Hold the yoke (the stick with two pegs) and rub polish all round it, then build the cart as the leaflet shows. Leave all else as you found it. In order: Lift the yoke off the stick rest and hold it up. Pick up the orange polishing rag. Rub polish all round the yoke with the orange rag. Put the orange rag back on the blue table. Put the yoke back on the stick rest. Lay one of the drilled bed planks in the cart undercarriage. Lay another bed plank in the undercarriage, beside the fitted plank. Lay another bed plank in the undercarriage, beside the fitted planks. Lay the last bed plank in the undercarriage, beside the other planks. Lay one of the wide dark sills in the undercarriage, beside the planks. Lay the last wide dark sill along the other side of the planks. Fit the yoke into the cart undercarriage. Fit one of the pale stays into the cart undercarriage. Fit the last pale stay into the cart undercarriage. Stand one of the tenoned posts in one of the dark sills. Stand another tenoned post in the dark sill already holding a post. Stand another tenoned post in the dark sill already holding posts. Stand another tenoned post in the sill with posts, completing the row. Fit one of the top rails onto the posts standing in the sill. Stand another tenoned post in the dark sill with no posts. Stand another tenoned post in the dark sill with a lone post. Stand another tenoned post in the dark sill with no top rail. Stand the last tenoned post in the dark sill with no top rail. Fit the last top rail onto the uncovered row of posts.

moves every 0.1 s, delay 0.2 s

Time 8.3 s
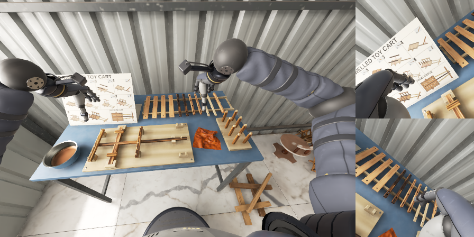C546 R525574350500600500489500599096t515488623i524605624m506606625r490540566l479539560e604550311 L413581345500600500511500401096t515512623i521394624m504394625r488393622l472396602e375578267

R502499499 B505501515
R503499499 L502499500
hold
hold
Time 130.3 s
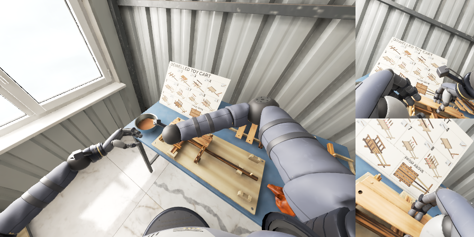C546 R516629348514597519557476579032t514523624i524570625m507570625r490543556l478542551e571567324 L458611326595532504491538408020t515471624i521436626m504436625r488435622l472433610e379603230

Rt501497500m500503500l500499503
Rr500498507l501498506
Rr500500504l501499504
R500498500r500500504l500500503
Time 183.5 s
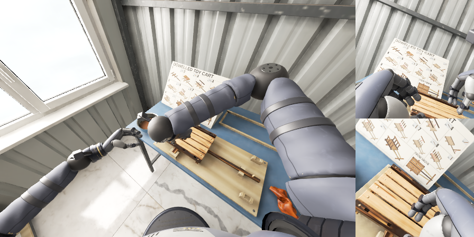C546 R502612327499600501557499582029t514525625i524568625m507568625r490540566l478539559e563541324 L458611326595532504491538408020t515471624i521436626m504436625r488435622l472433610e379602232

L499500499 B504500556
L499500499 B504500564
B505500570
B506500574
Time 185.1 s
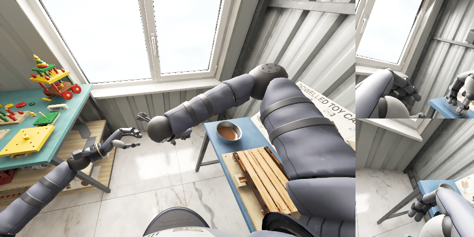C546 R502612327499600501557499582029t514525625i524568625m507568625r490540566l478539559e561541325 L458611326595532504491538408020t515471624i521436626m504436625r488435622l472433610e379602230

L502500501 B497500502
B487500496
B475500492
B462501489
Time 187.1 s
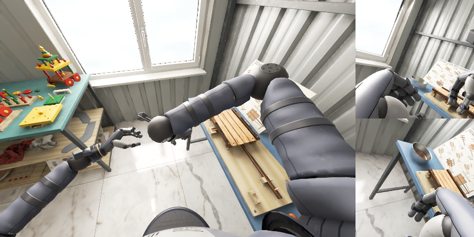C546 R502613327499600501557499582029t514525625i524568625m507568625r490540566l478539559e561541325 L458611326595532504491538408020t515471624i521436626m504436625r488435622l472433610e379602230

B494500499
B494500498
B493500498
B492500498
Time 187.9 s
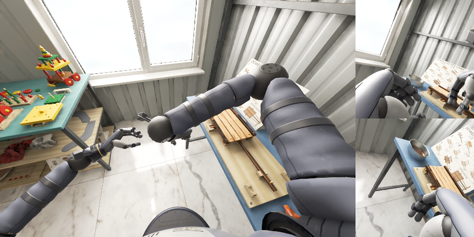C546 R502613327499600501557499582029t514525625i524568625m507568625r490540566l478539559e561541326 L458611326595532504491538408020t515471624i521436626m504436625r488435622l472433610e379602231

B490500498
B489500497
B489500497
B490500497
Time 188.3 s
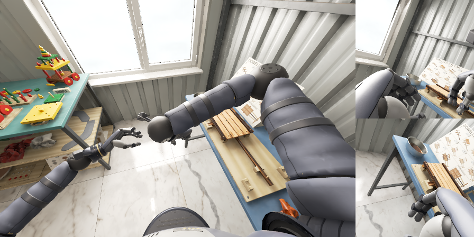C546 R502613327499600501557499582029t514525625i524568625m507568625r490540566l478539559e561541325 L458611326595532504491538408020t515471624i521436626m504436625r488435622l472433610e379602230

B490500498
B489500498
B490500497
B491500497
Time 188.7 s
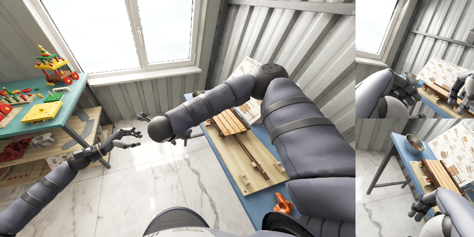C546 R502613327499600501557499582029t514525625i524568625m507568625r490540566l478539559e561541326 L458611326595532504491538408020t515471624i521436626m504436625r488435622l472433610e379602231

B491500498
B491500498
B492500498
B493500498
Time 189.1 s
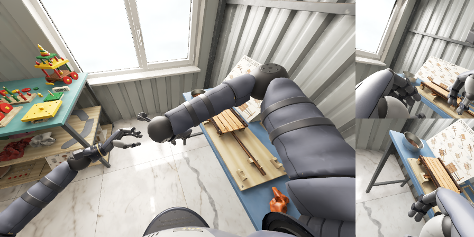C546 R502613327499600501557499582029t514525625i524568625m507568625r490540566l478539559e561541326 L458611326595532504491538408020t515471624i521436626m504436625r488435622l472433610e379602231

B494500499
B494500499
B495500499
B497500499
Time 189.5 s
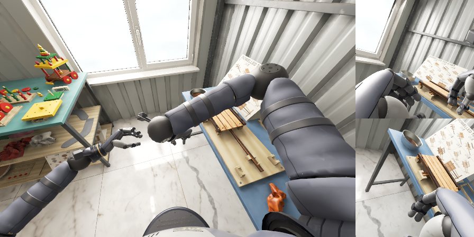C546 R502613327499600501557499582029t514525625i524568625m507568625r490540566l478539559e561541325 L458611326595532504491538408020t515471624i521436626m504436625r488435622l472433610e379602230

B498500499
hold
hold
B499500500
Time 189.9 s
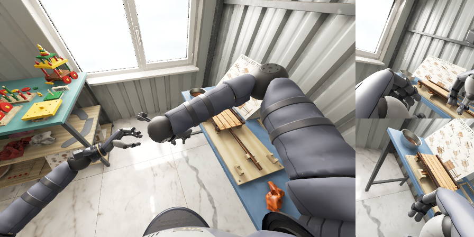C546 R502613327499600501557499582029t514525625i524568625m507568625r490540566l478539559e561541325 L458611326595532504491538408020t515471624i521436626m504436625r488435622l472433610e379602230

hold
B498500500
B497500499
B496500499
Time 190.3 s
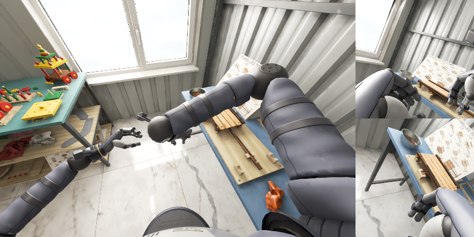C546 R502612327499600501557499582029t514525625i524568625m507568625r490540566l478539559e561541325 L458611326595532504491538408020t515471624i521436626m504436625r488435622l472433610e379602230

B496500499
B495500499
B495500499
B495500499
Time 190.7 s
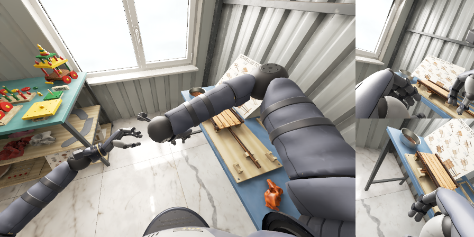C546 R502613327499600501557499582029t514525625i524568625m507568625r490540566l478539559e561541325 L458611326595532504491538408020t515471624i521436626m504436625r488435622l472433610e379602230

B495500498
B495500498
B495500499
B496500499
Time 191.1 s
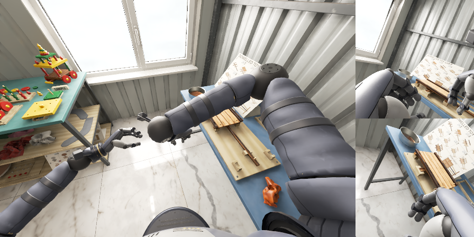C546 R502612327499600501557499582029t514525625i524568625m507568625r490540566l478539559e561541325 L458611326595532504491538408020t515471624i521436626m504436625r488435622l472433610e379602230

B497500499
B497500499
hold
B498500500
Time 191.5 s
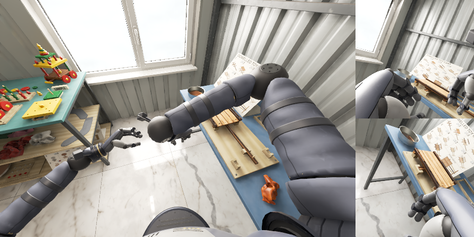C546 R502613327499600501557499582029t514525625i524568625m507568625r490540566l478539559e561541325 L458611326595532504491538408020t515471624i521436626m504436625r488435622l472433610e379602230

hold
hold
hold
hold
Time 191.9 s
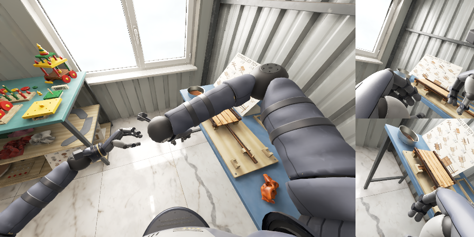C546 R502612327499600501557499582029t514525625i524568625m507568625r490540566l478539559e561541325 L458611326595532504491538408020t515471624i521436626m504436625r488435622l472433610e379602230

hold
hold
hold
hold
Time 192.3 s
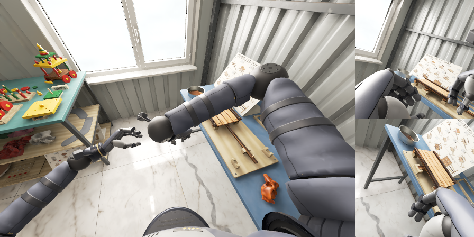C546 R502612327499600501557499582029t514525625i524568625m507568625r490540566l478539559e561541325 L458611326595532504491538408020t515471624i521436626m504436625r488435622l472433610e379602230

hold
hold
hold
hold
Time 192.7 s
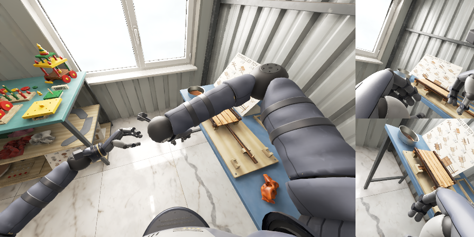C546 R502612327499600501557499582029t514525625i524568625m507568625r490540566l478539559e561541325 L458611326595532504491538408020t515471624i521436626m504436625r488435622l472433610e379602230

hold
hold
hold
hold
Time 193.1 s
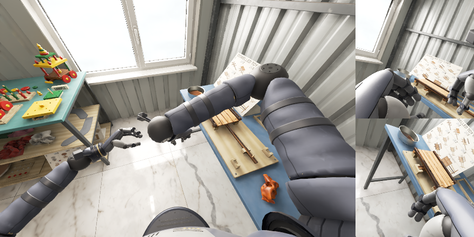C546 R502612327499600501557499582029t514525625i524568625m507568625r490540566l478539559e561541325 L458611326595532504491538408020t515471624i521436626m504436625r488435622l472433610e379602230

hold
B499500502
B498500505
B501500498
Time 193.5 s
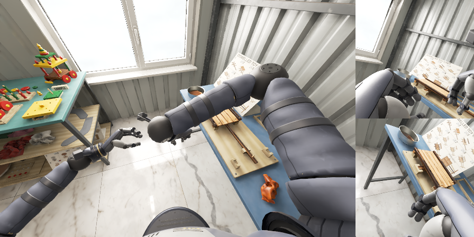C546 R502613327499600501557499582029t514525625i524568625m507568625r490540566l478539559e561541325 L458611326595532504491538408020t515471624i521436626m504436625r488435622l472433610e379602230

B504500489
B507500479
B510500470
L501500501 B514499458
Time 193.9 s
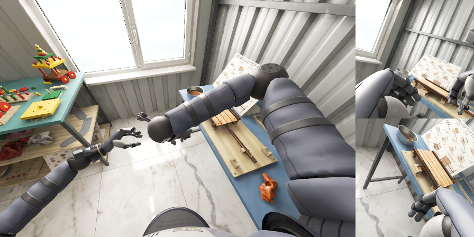C546 R502612327499600501557499582029t514525625i524568625m507568625r490540566l478539559e561541325 L459611326595532504491538408020t515471624i521436626m504436625r488435622l472433610e379602231

R501500500 B517499449
R502500501 L502500501 B520499441
B522499435
B524498428
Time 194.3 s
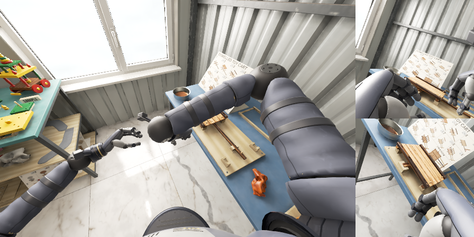C546 R502612327499600501557499582029t514525625i524568625m507568625r490540566l478539559e559541326 L459611326595532504491538408020t515471624i521436626m504436625r488435622l472433610e379602226

B525498424
B526498424
L501500500 B526498424
B526498425
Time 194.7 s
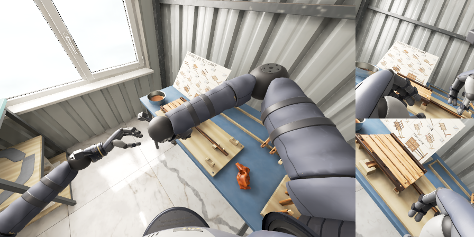C546 R502612327499600501557499582029t514525625i524568625m507568625r490540566l478539559e559541325 L459611326595532504491538408020t515471624i521436626m504436625r488435622l472433610e379602225

B525498428
B523498434
B520499441
B517499449
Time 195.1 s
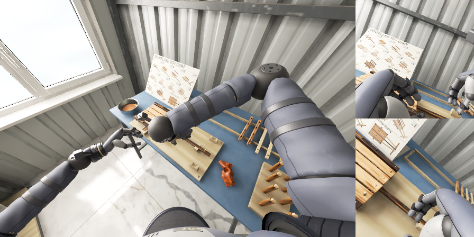C546 R502613327499600501557500582029t514525625i524568625m507568625r490540566l478539559e559541325 L459611326595532503491538408020t515471624i521436626m504436625r488435622l472433610e379602226

B514499457
B511499467
L499500499 B507499479
R499500499 B503500490
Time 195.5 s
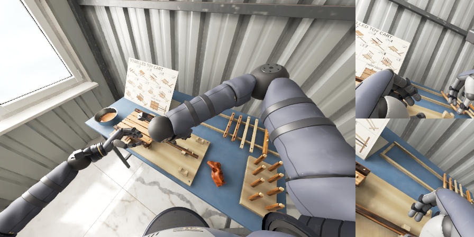C546 R502613327499600501557500582029t514525625i524568625m507568625r490540566l478539559e561541325 L459611326595532503491538408020t515471624i521436626m504436625r488435622l472433610e379602229

L498499498
hold
hold
hold
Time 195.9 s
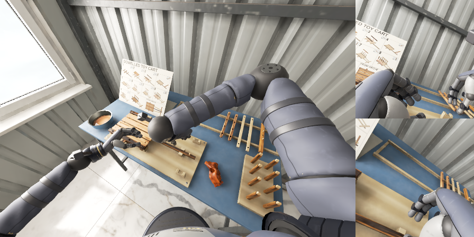C546 R502612327499600501557499582029t514525625i524568625m507568625r490540566l478539559e562541325 L458611326595532504491538408020t515471624i521436626m504436625r488435622l472433610e379602231

R515493505500495500500t501501500e518481496 L496499486498505501500
R531485509500489500500e539470490 L490498470495511501500e492487485
R542483511500486500500e557477485 L488498463494514502500
R548487512500484500500 L490500462493516502500
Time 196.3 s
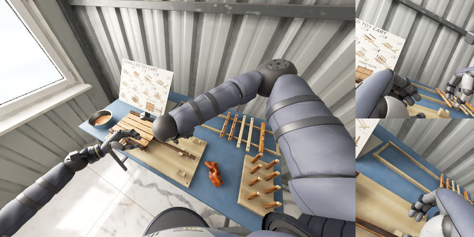C546 R511609330499600501548499588028t515525625i524568625m507568625r490540566l478539559e570535323 L456611317594533492481534408020t515471624i521436626m504436625r488435622l472433610e377599227

R549491515500482500500 L490501464493517502500
R549493515500482500500 L489502465493517502500
R548494513500482500500 L488505464493517502500
R547495511500482499500 L489507465493517502500
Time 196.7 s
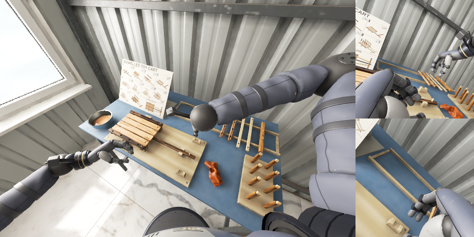C546 R529605335499600501526500596028t515525625i524568625m507568625r490540566l478539559e600532311 L451611303589534470461525411020t515471624i521436626m504436625r488435622l472433610e372590223

R546497511500482499500 L491510470494514502500
R545499512500482500500 L493512478496510501500
R545500512500482500500 L496508488498505501500
R545500511501482500500 L499503496
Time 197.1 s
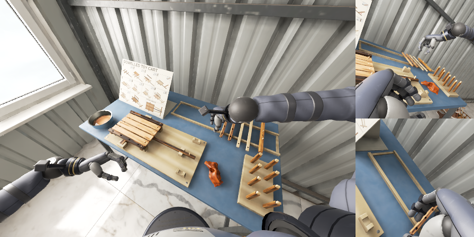C546 R549604340499600500499500600028t515525625i524568625m507568625r490540566l478539559e625539288 L447615289581533451444516419020t515471624i521436626m504436625r488435622l472433610e370585222

R545501510501482500500 L500501499500501500500
R545502510500482499500
R545504510500481499500
R545506510500481500500
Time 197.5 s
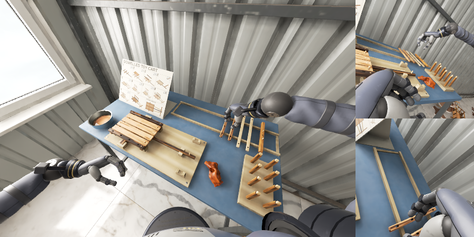C546 R569604345499600500472500596028t515525625i524568625m507568625r490540566l478539559e636548267 L446616288580533449442516420020t515471624i521436626m504436625r488435622l472433610e370586222

R545507509500481500500
R545508508501481499500
R545511507501482499500
R546515506500482499500
